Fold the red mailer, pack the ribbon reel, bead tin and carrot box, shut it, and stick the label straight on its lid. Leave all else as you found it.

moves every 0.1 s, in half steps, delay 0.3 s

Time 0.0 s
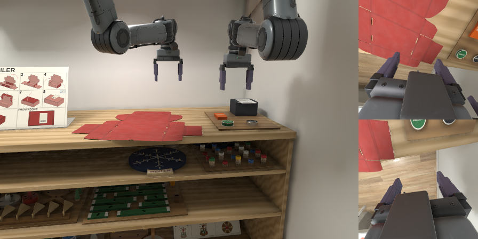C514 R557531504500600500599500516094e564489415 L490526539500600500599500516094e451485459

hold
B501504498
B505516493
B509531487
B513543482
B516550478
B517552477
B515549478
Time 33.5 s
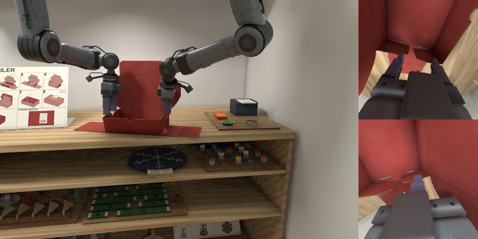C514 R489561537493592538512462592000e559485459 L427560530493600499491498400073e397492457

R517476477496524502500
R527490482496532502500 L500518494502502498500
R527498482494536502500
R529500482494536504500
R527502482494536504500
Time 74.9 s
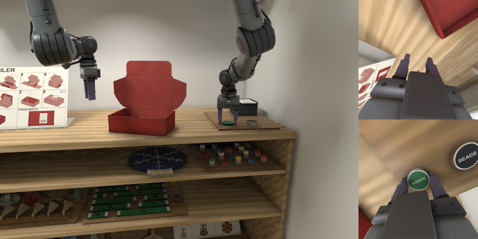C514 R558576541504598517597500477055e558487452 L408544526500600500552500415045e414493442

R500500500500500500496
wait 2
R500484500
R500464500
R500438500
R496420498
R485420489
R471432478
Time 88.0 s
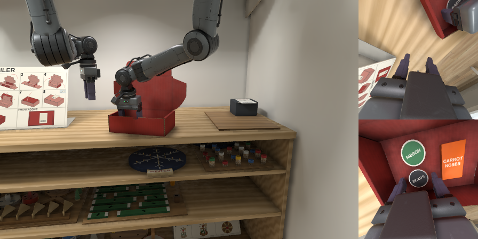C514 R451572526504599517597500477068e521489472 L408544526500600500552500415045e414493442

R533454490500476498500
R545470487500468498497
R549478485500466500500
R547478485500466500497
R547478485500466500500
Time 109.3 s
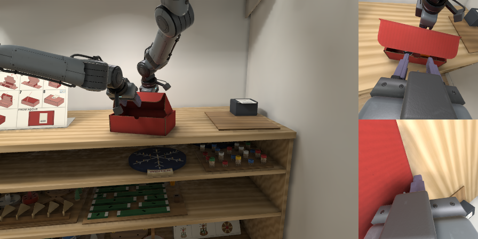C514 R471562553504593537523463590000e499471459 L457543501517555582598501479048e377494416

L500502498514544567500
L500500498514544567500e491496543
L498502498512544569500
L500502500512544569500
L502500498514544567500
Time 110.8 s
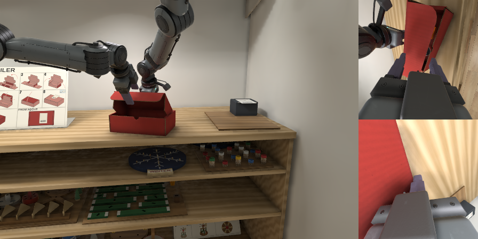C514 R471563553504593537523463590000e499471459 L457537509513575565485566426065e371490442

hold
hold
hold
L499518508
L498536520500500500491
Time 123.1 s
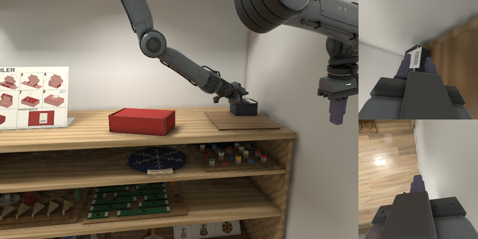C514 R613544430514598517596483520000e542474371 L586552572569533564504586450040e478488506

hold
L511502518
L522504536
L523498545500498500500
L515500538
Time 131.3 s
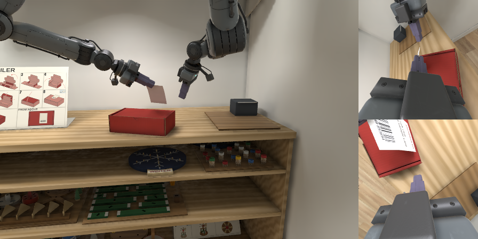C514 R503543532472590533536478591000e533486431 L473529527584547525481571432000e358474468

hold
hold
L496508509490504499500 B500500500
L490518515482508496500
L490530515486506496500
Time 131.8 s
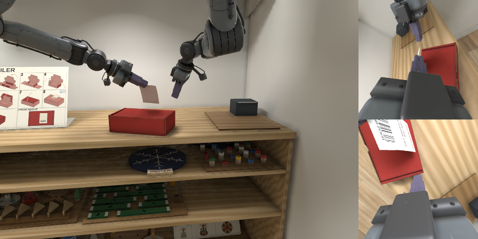C514 R497543534470590532530478593000e533486436 L468529528583547530485571431000e355474460

R497502502 L494540501
R481508504 L496538484497500499500
R461516512 L494534473
R440524520 L491534471
R426530523 L492536470
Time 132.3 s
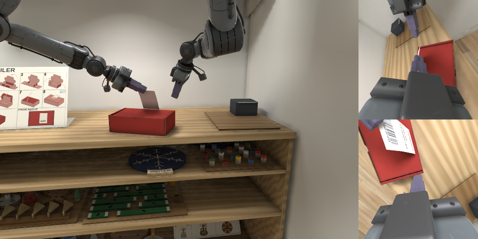C514 R497544535470590532530478593000e533486436 L466537529585548522483565425000e356475466

R420534524 L494538473
R422534525 L496540480
R437536519 L497540486
R454536512 L498534492
R475530505 L501518497
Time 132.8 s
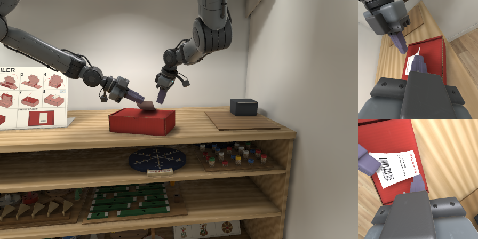C514 R478551540470590531530478593000e526484443 L464547522585548522484564425000e357475461

R492522502 L500506500500500500517
R502512499
R502508499
hold
hold
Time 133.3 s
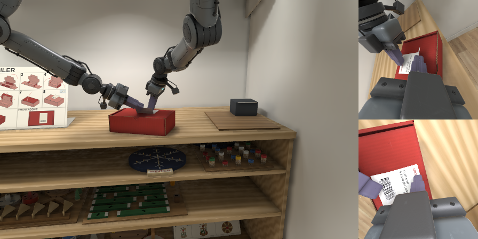C514 R470558543469590532530478593000e519481449 L464553521585548523484564425000e360477461

hold
L501498497
L498498488
L495496475
L490494462
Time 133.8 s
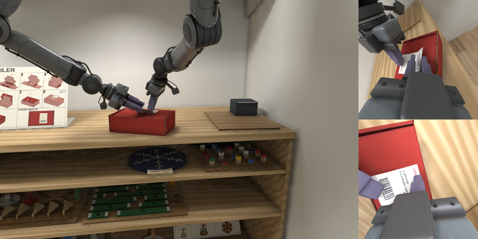C514 R470559543469590532530478593000e519481449 L464553520585548522484564425017e360477461

L490488453
L486474442
L484462431
L486462437
L490468453
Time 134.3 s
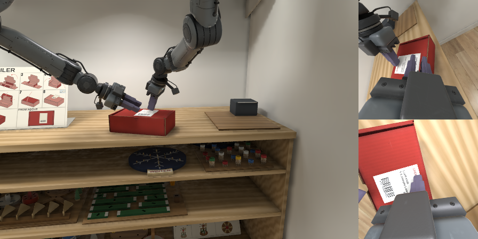C514 R470559543469590532530478593000e519481449 L462550511585548522484564425017e357474455

L495482475e490484478
L499494489e499496489
Le501500497
hold
R501506497 L498500501500502500540
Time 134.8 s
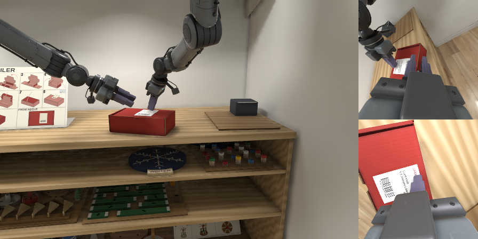C514 R470559543470590532530478593000e519481449 L459542498585548523484564425017e350466445

R500496496 L488496502500504500540
R498486488 L472492507500506500540
R493486472 L448484509500510500540
R491496459 L429478512500514500536
R492512470 L421476514500516500500
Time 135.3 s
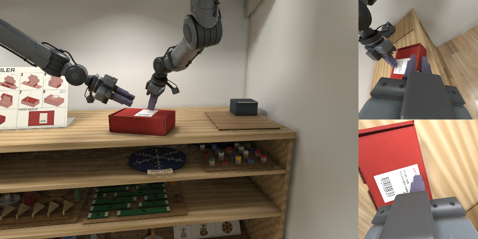C514 R469558542470590532530478593000e519481448 L457542499585548521482564426018e349465446

R498522488 L424476515500516500500
R502516499 L443482513500512500500
R499506498 L464490506500508500500
R500496496 L483496503
R499486489
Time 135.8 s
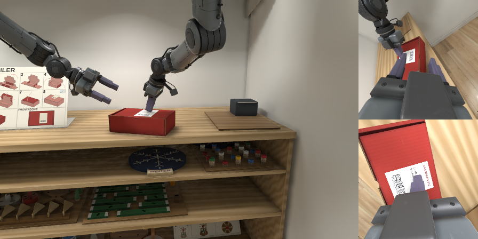C514 R468559536470590532530477593000e521485442 L438536502587548509472564429060e337452456

R494486473
R492496461
R493512467
R497522486
R500516500
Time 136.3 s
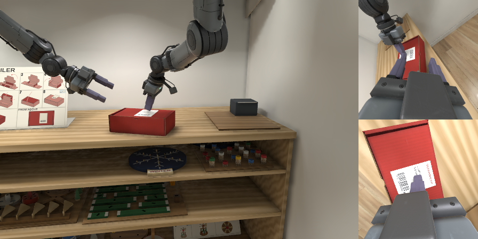C514 R467557532470590532530478593000e522486439 L435535503587548507471564429060e335448459

R500506500
R498496497
R497486490
R493486472
R492496461
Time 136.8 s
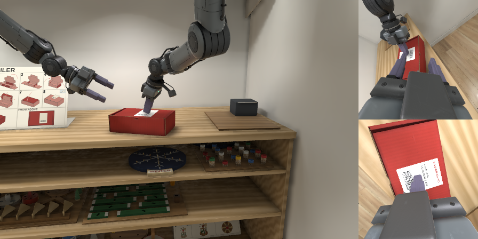C514 R467559529470590532530478593000e522488435 L435535503587548507471564429060e335448458

R494514469
R498522488
R499516498
R500504500
R500490500
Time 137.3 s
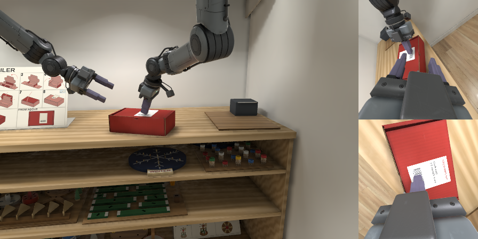C514 R465559522470590532530478593000e524490429 L435535503587548507471564429060e335448458

R502476499
R507468496
R516470491500500500540
R531464482500500500540
R548456475500500500540
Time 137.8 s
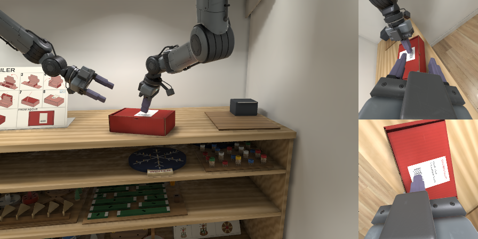C514 R465556521470590532530478593000e524490429 L435535503587548507471564429060e335448458

R567458467500498500540
R576462464500500500540e509508454
R579468465499500498540
R572474469500500500538
R555480479
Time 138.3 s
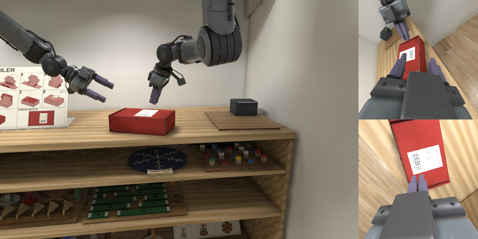C514 R478545515470590532530477593015e528492420 L435535503587548507471564429060e335448458

R533488486
R515494494
hold
hold
hold
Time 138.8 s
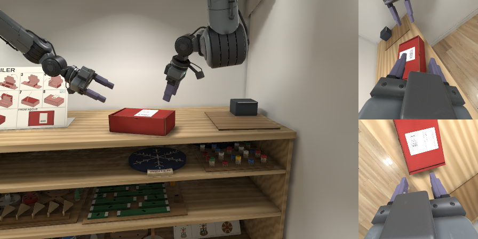C514 R493539509470590532530477592060e530493413 L435535503587548507471564429060e335448458

hold
hold
hold
hold
hold
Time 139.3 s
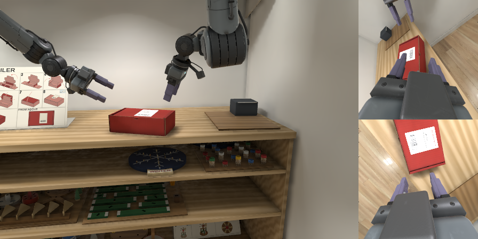C514 R493539509470590532530477592060e530493413 L435535503587548507471564429060e335448458

hold
hold
hold
hold
hold
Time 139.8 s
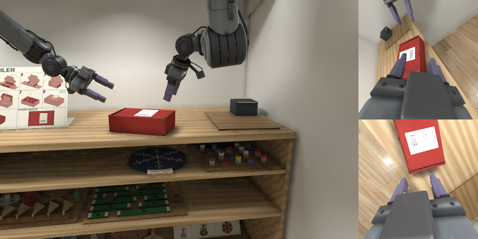C514 R493539509470590532530477593060e530493413 L435535503587548507471564429060e335448458

done
